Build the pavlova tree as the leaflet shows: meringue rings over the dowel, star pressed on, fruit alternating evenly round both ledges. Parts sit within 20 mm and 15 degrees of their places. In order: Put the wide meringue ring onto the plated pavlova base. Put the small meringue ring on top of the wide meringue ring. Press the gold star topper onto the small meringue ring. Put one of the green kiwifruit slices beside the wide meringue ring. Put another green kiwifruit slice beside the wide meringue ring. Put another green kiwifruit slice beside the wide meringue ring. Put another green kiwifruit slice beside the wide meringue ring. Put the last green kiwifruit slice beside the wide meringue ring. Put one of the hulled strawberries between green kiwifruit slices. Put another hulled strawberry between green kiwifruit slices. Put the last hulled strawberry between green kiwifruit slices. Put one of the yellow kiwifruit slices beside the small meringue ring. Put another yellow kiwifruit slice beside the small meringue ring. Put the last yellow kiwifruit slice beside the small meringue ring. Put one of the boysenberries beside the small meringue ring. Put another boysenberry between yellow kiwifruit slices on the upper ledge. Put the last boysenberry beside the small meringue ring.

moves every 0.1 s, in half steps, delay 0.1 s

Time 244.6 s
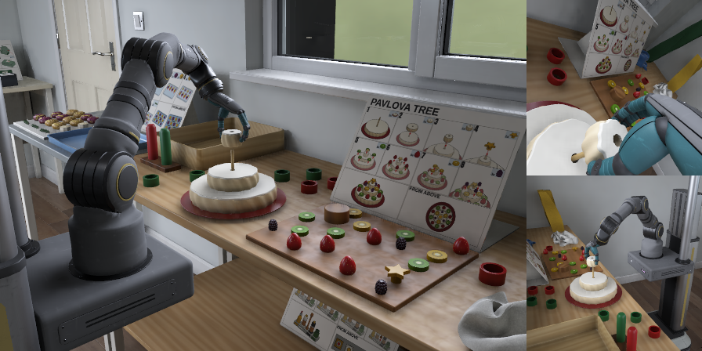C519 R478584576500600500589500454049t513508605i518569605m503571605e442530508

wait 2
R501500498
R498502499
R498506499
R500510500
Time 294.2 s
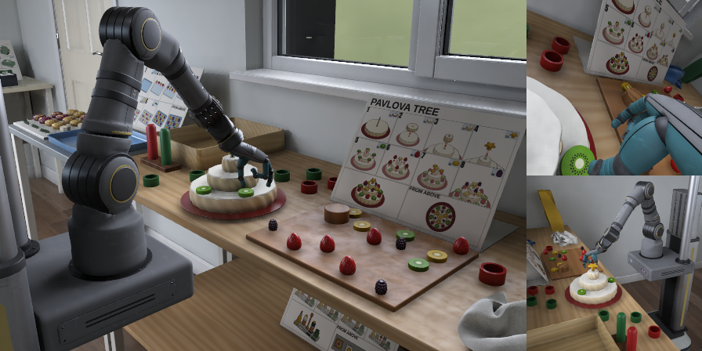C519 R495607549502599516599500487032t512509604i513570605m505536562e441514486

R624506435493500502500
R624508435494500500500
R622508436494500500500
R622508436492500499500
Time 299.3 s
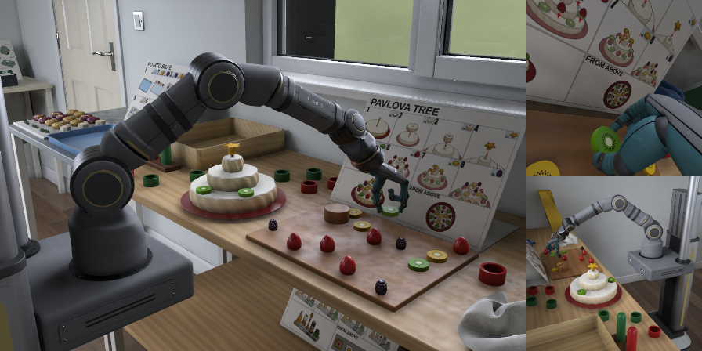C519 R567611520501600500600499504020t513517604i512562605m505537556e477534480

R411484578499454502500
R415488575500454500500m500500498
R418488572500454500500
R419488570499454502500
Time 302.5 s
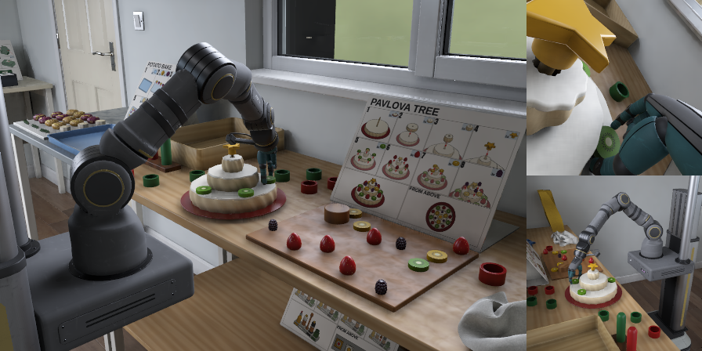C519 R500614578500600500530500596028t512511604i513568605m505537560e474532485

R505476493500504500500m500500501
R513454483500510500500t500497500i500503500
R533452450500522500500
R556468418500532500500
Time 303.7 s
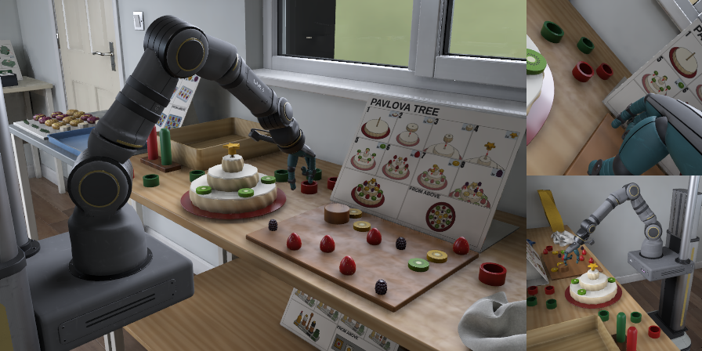C519 R523607546500600501574500568032t512509604i512570605m505537562e462519474

R560500413500548500500e490494498
R559500415500546500500e494498498
R559500415500548500500e498500499
R558500417498548499500
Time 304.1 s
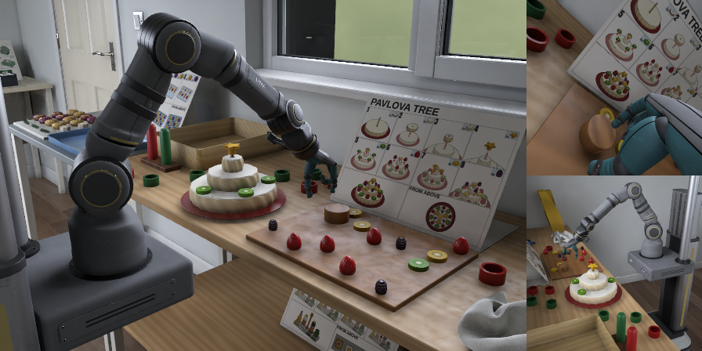C519 R533607531500600501590500544032t512509604i513570605m505537562e460518474

R559500415498548499500
R559502415498546499500
R560502412498546499500
R561502412500548500500
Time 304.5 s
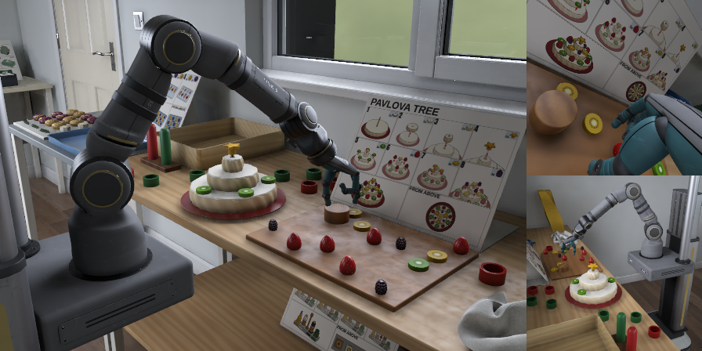C519 R543607517500600500598500517032t512509604i513570605m505537562e461518475

R564500408500548500500
R567500405500548500500
R571504400498548499500
R572506397498546499500
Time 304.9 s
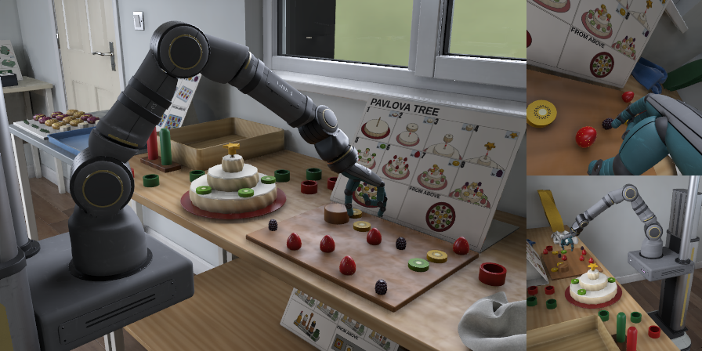C519 R554607501499600501599501489032t512509604i513570605m505537562e465521475

R572510399498544499500
R566516403499538497500e548538486
R554524422501530498500
R538528444501522498500
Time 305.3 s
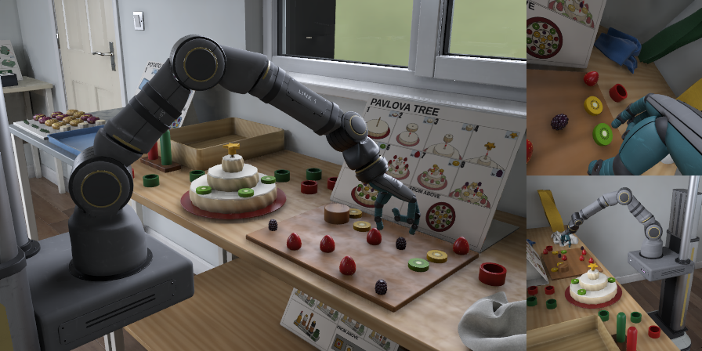C519 R566609484499600500593501463032t512509604i512570605m505537562e473527474

R522520470
R509512486498506499500
hold
hold
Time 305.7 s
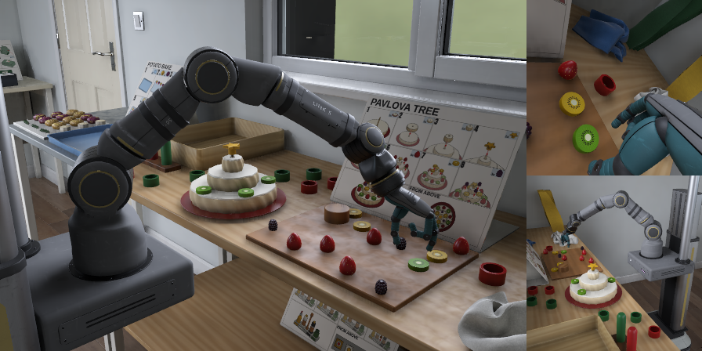C519 R571613476500600500589500455032t512509604i512570605m505537562e477531473

R500498500
hold
hold
R506514502
R513528505
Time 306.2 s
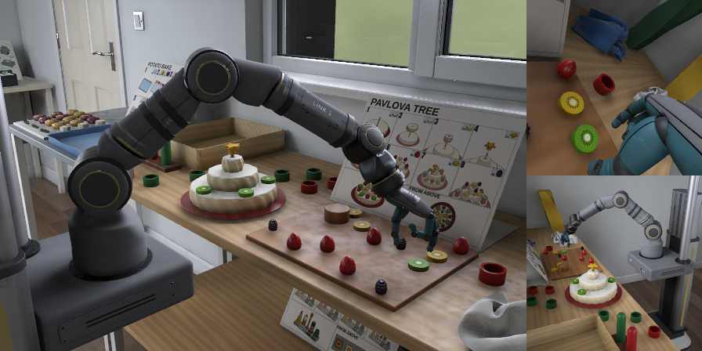C519 R571613476500600500589500454032t512509604i512570605m505537562e477531473

R519542507
R519546507
R515542506
R509534505
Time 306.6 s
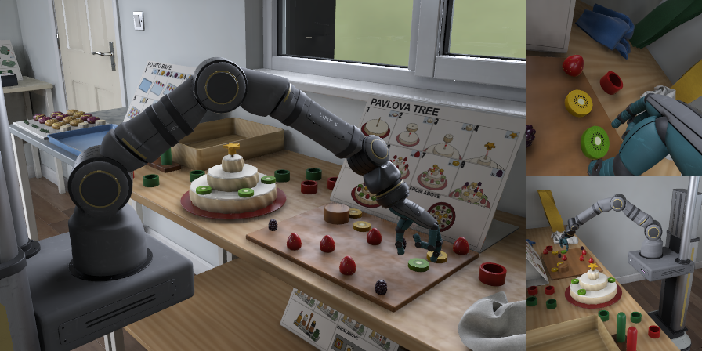C519 R574620477500600500589500454032t512509604i512570605m505537562e480535474

R505520504
R502510501
hold
Rt500504500i500497500
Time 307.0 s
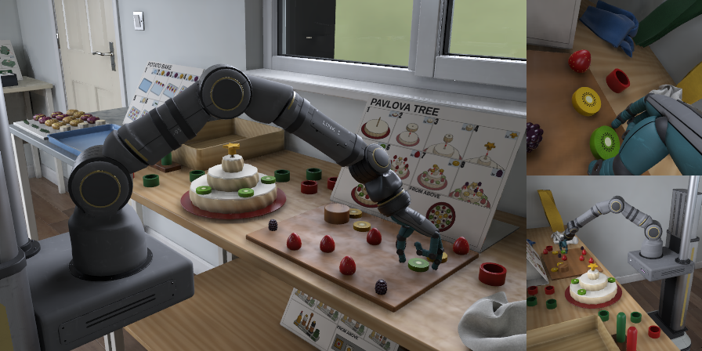C519 R575623478500600500589500454032t512509604i512570605m505537562e482538475

Rt500510500i500491500
Rt500506500i500493500
Rt501505500m500500499
Rt501506499i501494499m500500497
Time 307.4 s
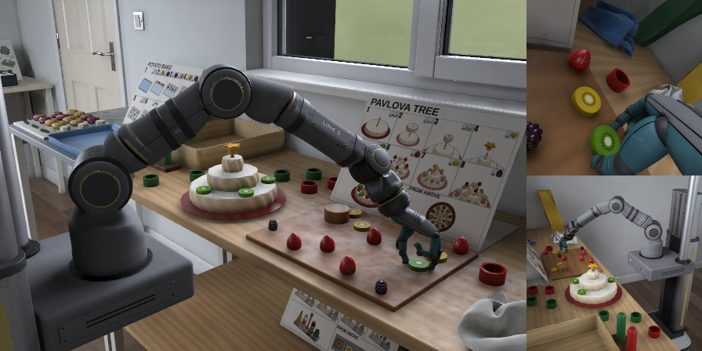C519 R575623478500600500589500454023t512515604i512564605m505537562e482539475

Rt501507499
Ri501494499m500500497
Rt500506500m500500497
Ri500494500
Rm500500497
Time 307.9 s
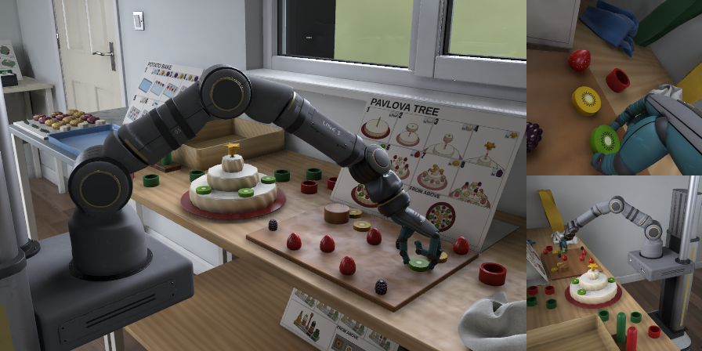C519 R575623478500600500589500454020t513517604i513563605m505537558e482538475

Rt500507499i500493499
hold
Rt500507499i501493499m500501498
R500486500
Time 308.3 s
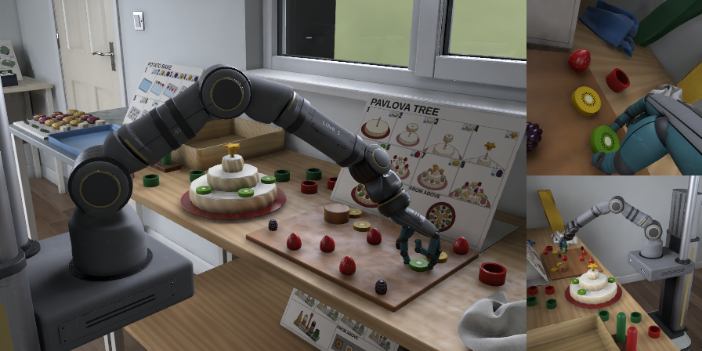C519 R575623478500600500589500454019t513517604i512562605m505537555e482538475

R497462501500498500500
R497426503500494500500
R494394504500488500500
R490374509502484501500
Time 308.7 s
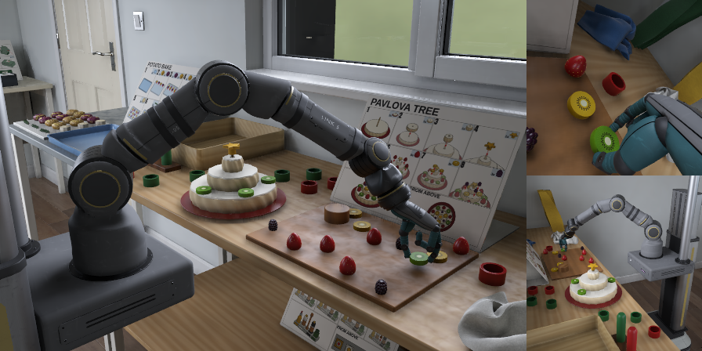C519 R574618478500600500589500455019t512518604i513561605m505538554e481536474

R484364513500482500500
R475366523500480500500
R464370534500478500500
R448382547499476502500
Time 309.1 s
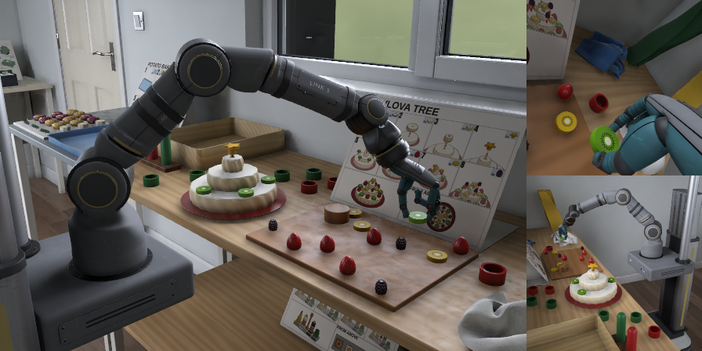C519 R572596480501600500594499465018t512518604i513561605m505538554e473526470

R432400562499474502500
R418424576499472502500
R406452587502472501500
R401476594502472501500
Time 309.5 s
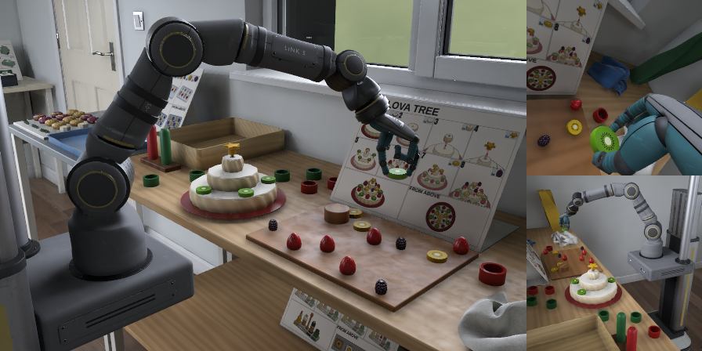C519 R562578490500600500598500479018t512518604i513561605m505538554e462518469

R397492598499472502500
R396498596499470502500t501507499i501493499
R396500596499470502500
R396500596501470503500
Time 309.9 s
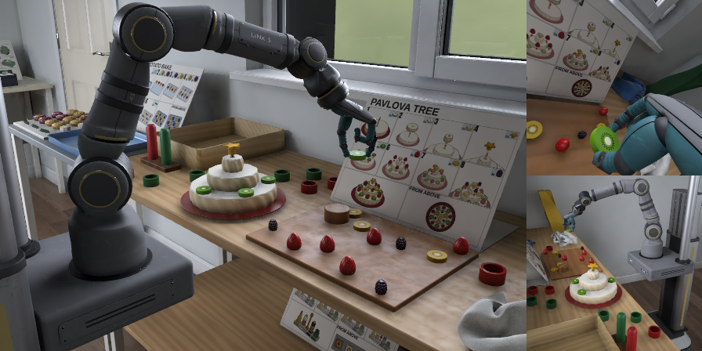C519 R544575506501600500600499496018t512519604i513561605m505538554e449512469

R396500596501470503500
R396500596499468502500
R396500596500468500500
R396500596500468500500
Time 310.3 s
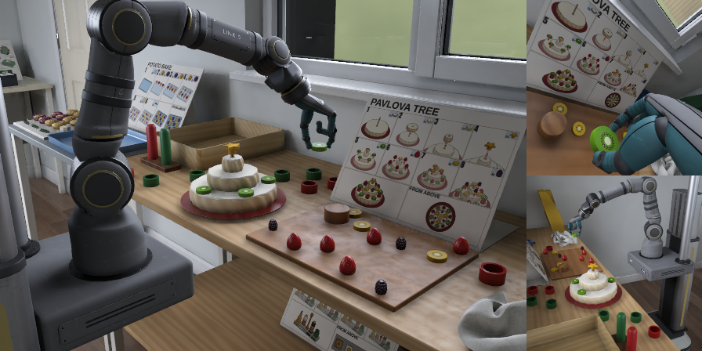C519 R526575522500600500599500514018t513519604i513560605m505538554e440510469

R396500596502470501500
R399500595501468503500
R399500595499468502500
R398500597499468502500
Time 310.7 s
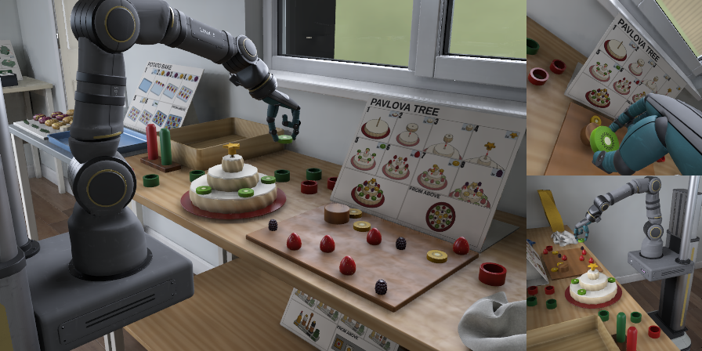C519 R508575539501600500595499532017t513519604i513560605m505538554e435509469

R396500596500470500500
R396500596502470501500
R397500594502472501500
R399502595501472503500
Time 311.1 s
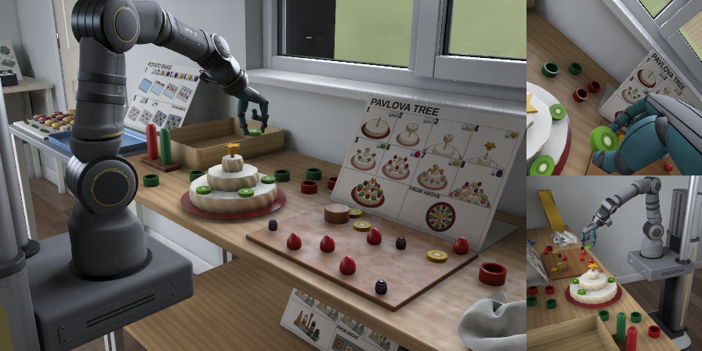C519 R490575556501600500587500549017t513519604i513560605m505538554e435510472

R399506595500472500500e530512539
R401520594500472500500
R405538589502474501500
R415564579501476503500
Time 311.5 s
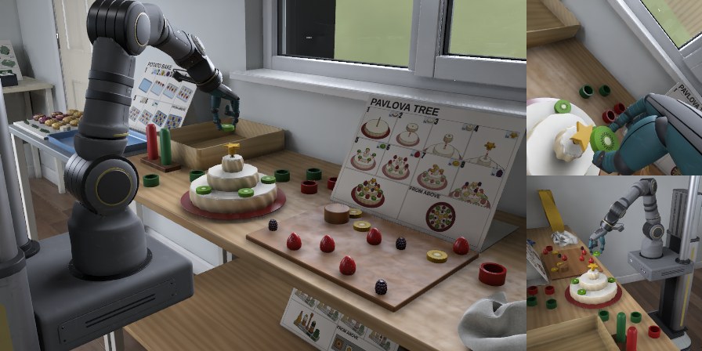C519 R473576572501600499578500563017t513519604i513560605m505538554e440512478

R429590565502476501500
R448610549500478500500
R465618532502480501500
R478614520502484501500
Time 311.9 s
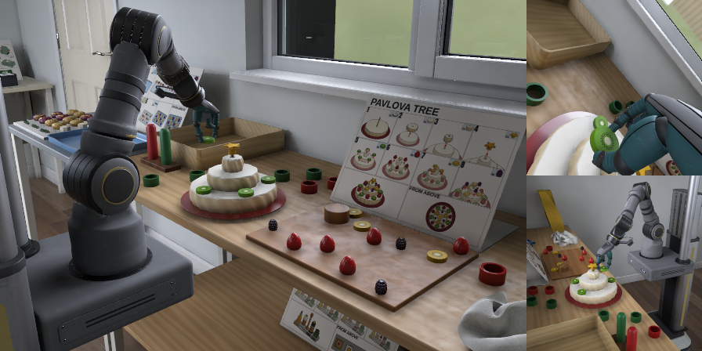C519 R460590584500600499568500573017t513519604i513560605m505538554e445517489

R488602508502486501500
R495584502500490500500
R500566500
R503544499t501504499i500497499
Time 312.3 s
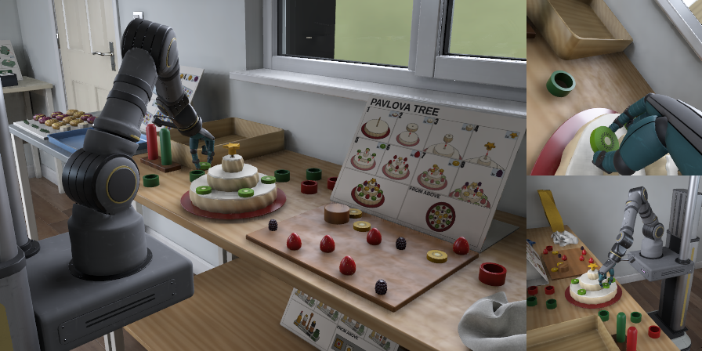C519 R456608587500600500561500579017t513519604i513560605m505538554e447521497

Rt501500500i500499500
R503508499t500499500i500501500
Rt499498500i500502500
Rt499498500i500502500
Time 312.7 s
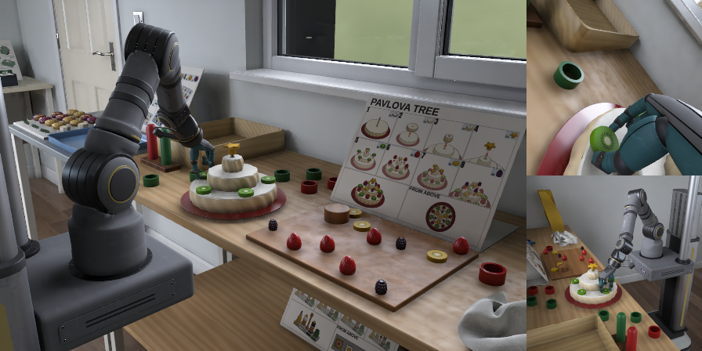C519 R456614587500600500561500579019t513518604i513561605m505538554e447523499

Rt499497500i500503500
Rt500494500i500505500m500499503
Ri500505500m500499506
Rm500499506
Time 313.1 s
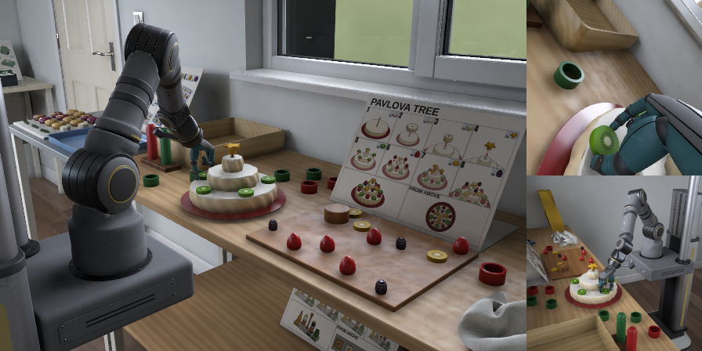C519 R456614587500600500561500579026t512513605i513566605m505537555e447523499

Rm500500505
Rm500500503
Rm500500502
hold
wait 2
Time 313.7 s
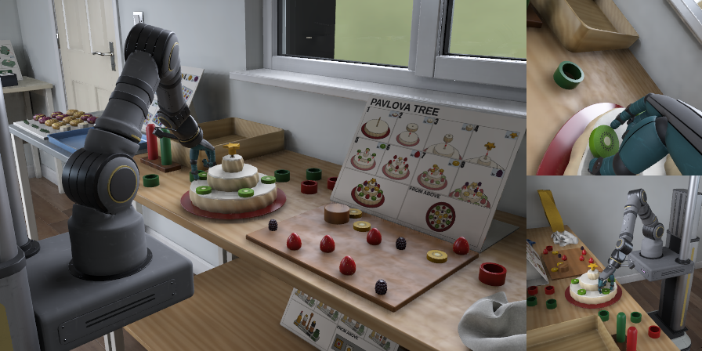C519 R456614587500600500561500579029t513511604i513568605m505536562e447523499

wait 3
R503470499500502500500
R503440499500506500500t500501500i500499500
R501402498500514500500e494476466
R501380496499522497500e490474464
R507368488497528497500
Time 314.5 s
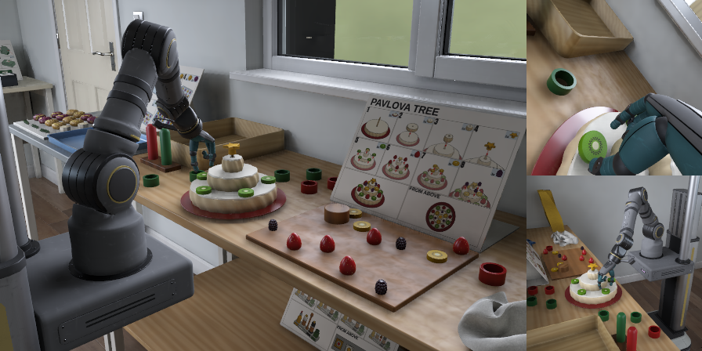C519 R457605587500600500563500577028t513511604i513568605m505536562e446521496

R517368472497530497500
R535386447496534499500
R551410421496536499500
R565440398494538498500
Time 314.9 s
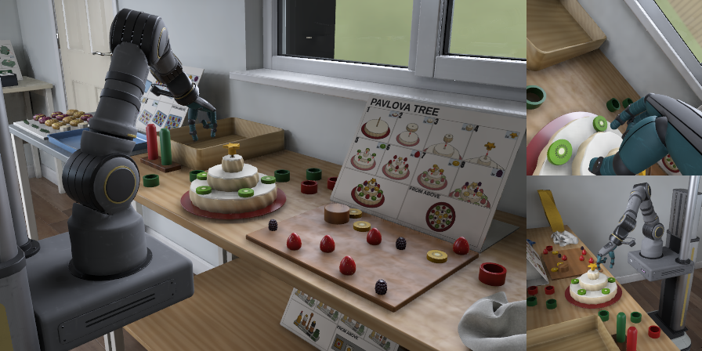C519 R459584583502600499576499565028t513511605i513567605m505536562e443516489

R572464386494540498500
R578482382494542498500
R579494380494544498500
R579500380494544498500
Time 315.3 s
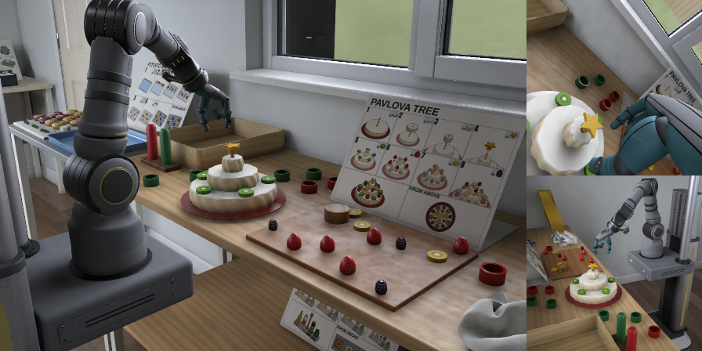C519 R470575565502600496589500546028t513511605i513567605m505536562e436511477

R579500378492546497500
R579500378492546499500
R581500379492546499500
R581502379494544500500
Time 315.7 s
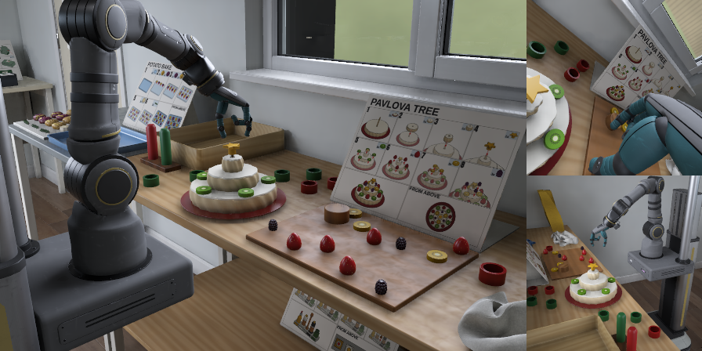C519 R483575545502600492598500522028t513511605i513567605m505536562e430509469

R579502380494544500500
R579508380494544500500
R575518383494542500500
R573540389494540500500
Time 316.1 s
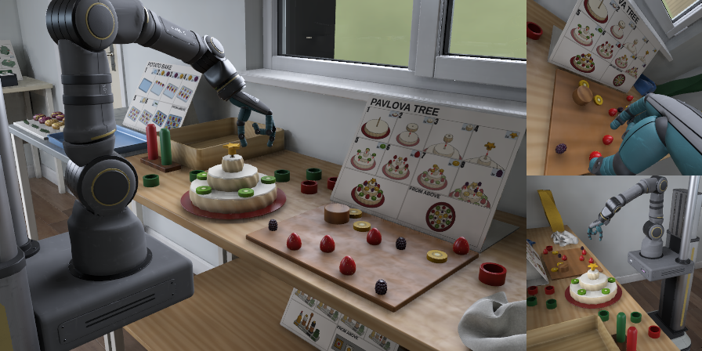C519 R496576524499599489600500496028t513511605i513567605m505536562e427509465

R567562399494538500500
R557590416494536500500
R543608435496534500500
R529618457496530500500
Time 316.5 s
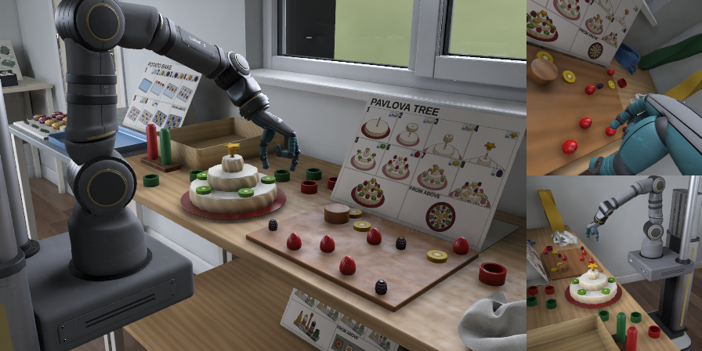C519 R508585506496599486596500473028t513511605i513567605m505536562e432509466

R519616473497526501500
R509600486497520501500
R505576493498514499500
R501546496
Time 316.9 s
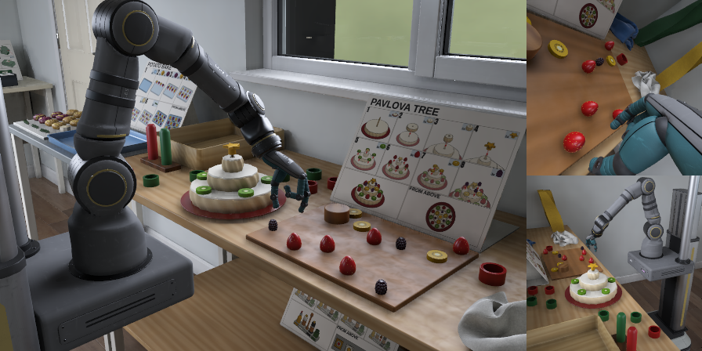C519 R512604500492599485590500457028t513511605i513567605m505536562e444511472

hold
hold
hold
hold
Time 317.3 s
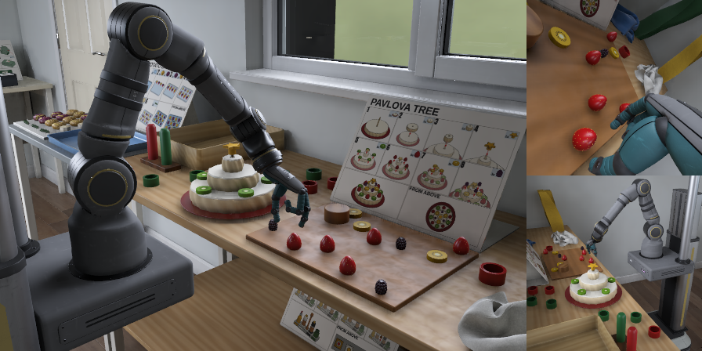C519 R512610500492598484589500454028t513511605i513567605m505536562e448513475

R508514501
R517528500
R519542501
R515548499
R507544498
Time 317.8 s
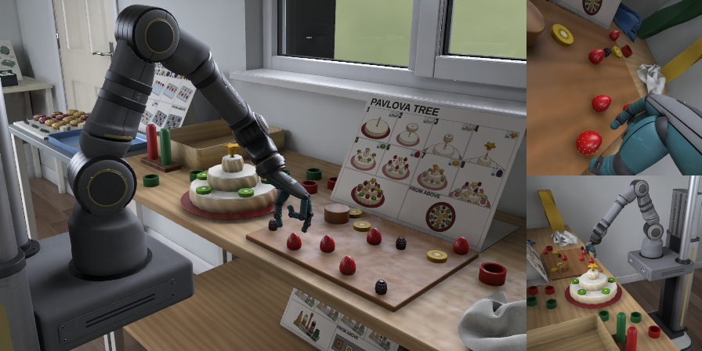C519 R514614499492598484589500454028t513511605i513567605m505536562e452514476

R503536499
R501522498
hold
hold
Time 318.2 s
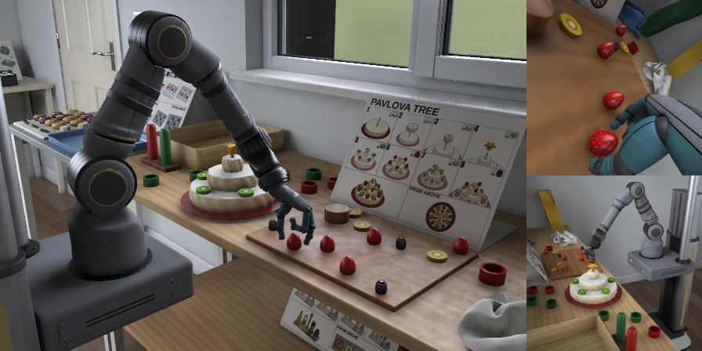C519 R515621499492598484589500454028t513511605i513567605m505536562e456517479

Rt500503500i500497500
Rt500508500i500492500
Rt500512500i500488500
Rt500506500i500493500
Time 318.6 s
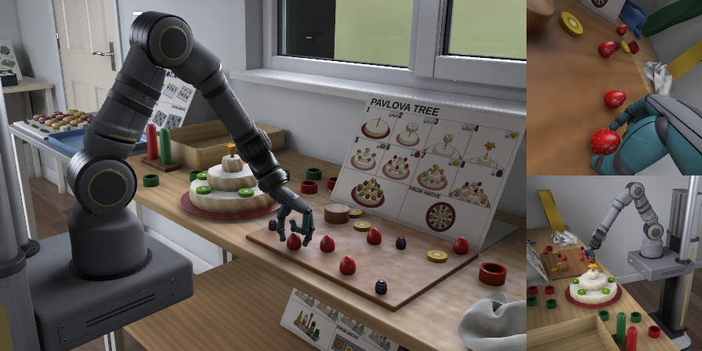C519 R515621499492598484589500455021t513516605i513563605m505536562e456517479

Rt500505499i500495499m500500499
Rt501507498i501493498m500500497
hold
Rt501508498i501493498m500500497
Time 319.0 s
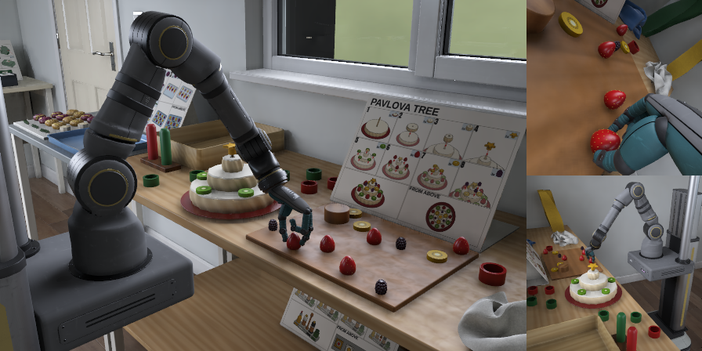C519 R515621499492598484589500455014t513521604i513558605m505537560e456517479

Rt500507499m500500497
hold
Rm500500497
hold
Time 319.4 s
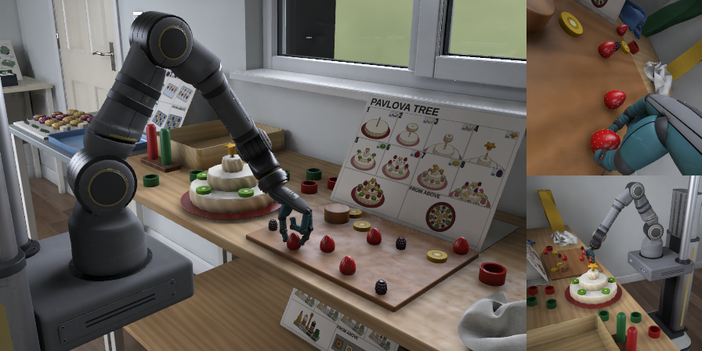C519 R515621499492598484589500455013t513521604i514557605m505537557e456517479

hold
R499480504t501508498i500493499m500500498
R491462512
R472450536
R451450563m500501499
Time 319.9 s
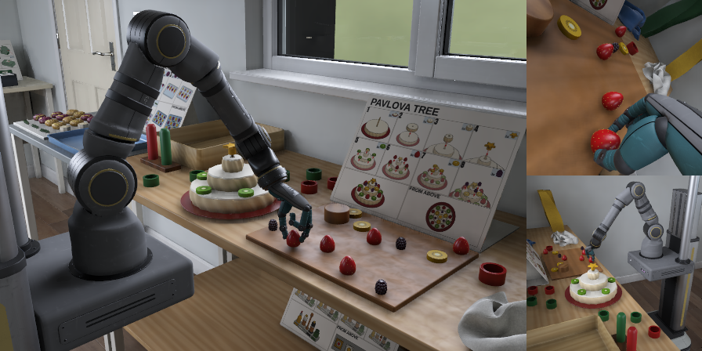C519 R514619500493599484589500455013t513522604i513557605m505537554e454516478

R435458585
R427466594e488502515
R423474599
R422478601
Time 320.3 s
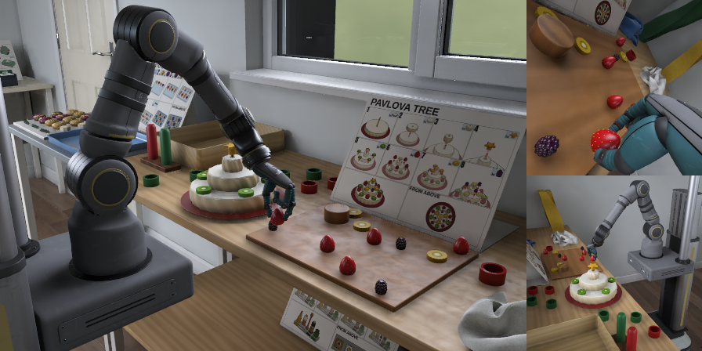C519 R504611512493599484589499455013t513522604i513557605m505537553e449514479

R422480601
R422480601
R420482601
R422484601
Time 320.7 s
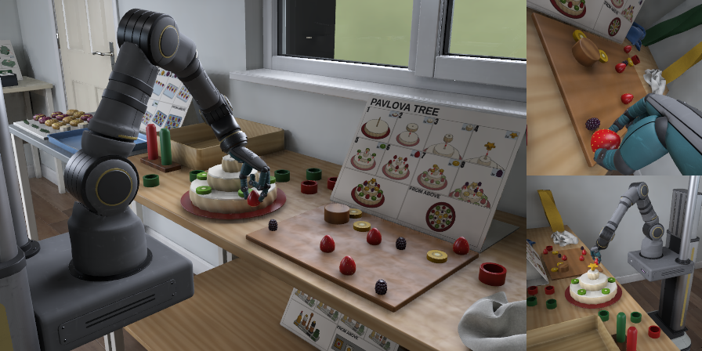C519 R491607530493598484589499454013t513522604i513557605m505538553e449516485

R427490594t500506499i501492498
R435498585
R447512568
R460526549
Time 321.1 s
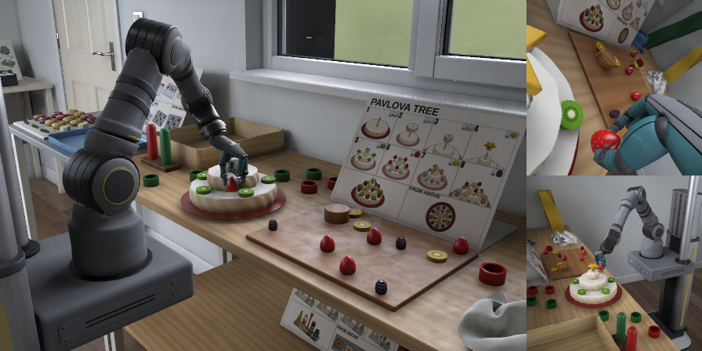C519 R478605547493598484589499454013t513521604i513557605m505538553e450521495

R477534528
R491532512t500506499i501495499
R499522502t500502500i500498500
Rt500499500i500501500
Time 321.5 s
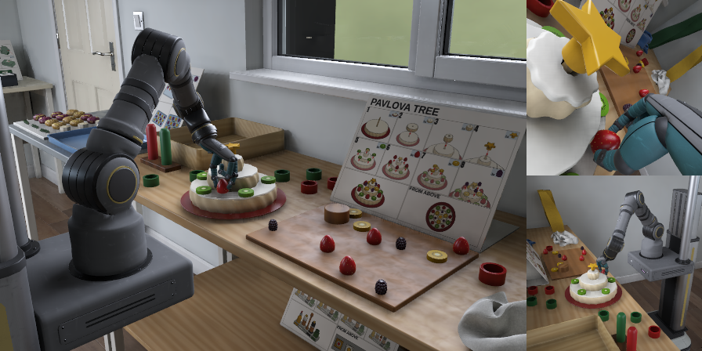C519 R473610553493598484589499454014t513521604i513557605m505538553e450526501

Rt500499500i500501500
Rt500498500i500502500
Rt500498500i500502500
Rt500495500i500505500m500500501
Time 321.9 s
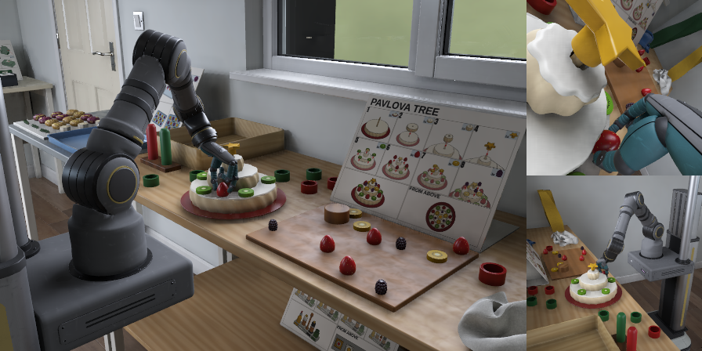C519 R473612553493598484589499454016t512519605i512559605m505538553e450526502

Rm500499505
Rm500499506
Ri500502500m500499506
Rm500500505
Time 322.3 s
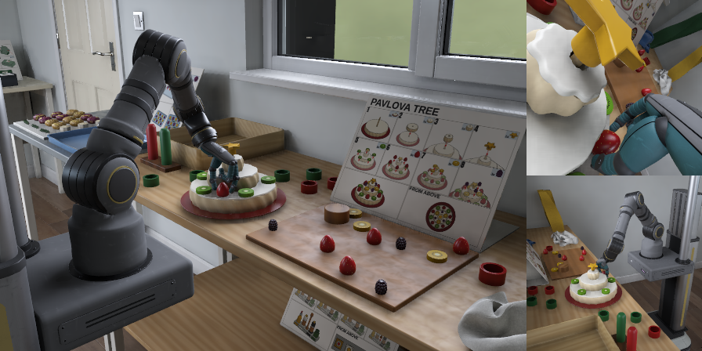C519 R473612553493598484589500454022t512515605i512563605m505537557e450526502

hold
hold
R502474501
R505450498502502501500
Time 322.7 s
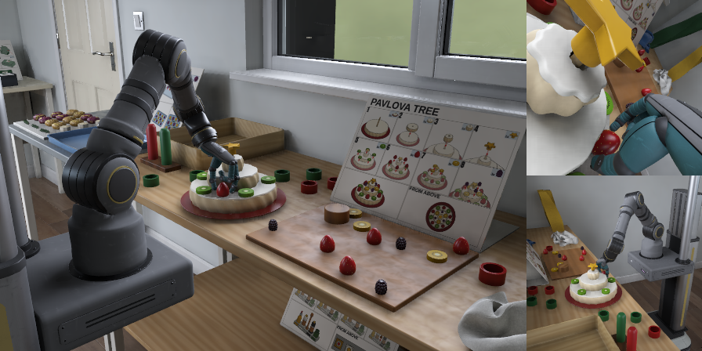C519 R473612553493598484589500454023t512514605i512565605m505536562e450526502

R525440479502508501500
R547448453503516499500t500497500i500502500e506470455
R571470428505524498500i500503500
R585492414506530496500
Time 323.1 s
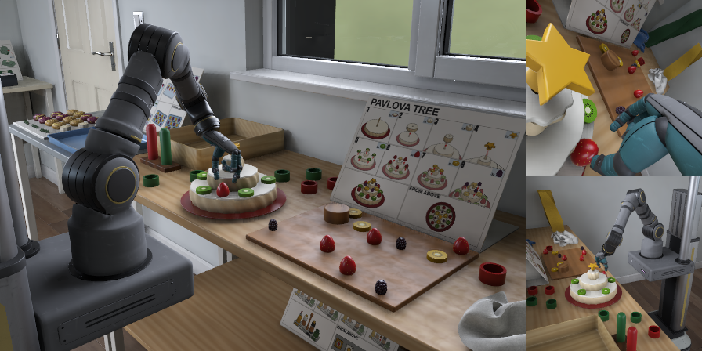C519 R476603550492599486587500451024t512514605i512565605m505536562e449523497

R592508406506534496500
R593516404506536496500
R593516404507536494500
R593518404507538494500
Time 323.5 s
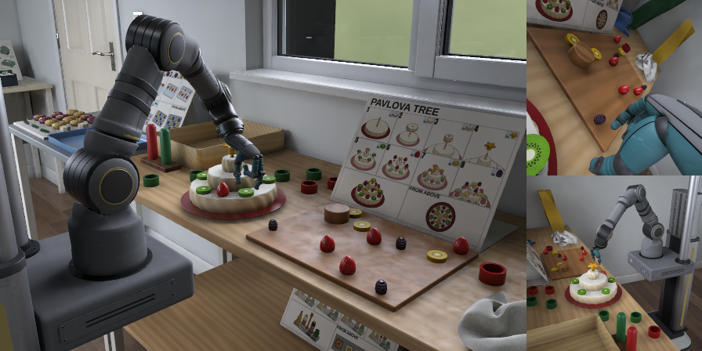C519 R491603535492599491576500436028t512512605i512567605m505537562e452519489

R593518404505538491500
R593518404505538491500
R593518404505536491500
R593518404505534493500e535510479
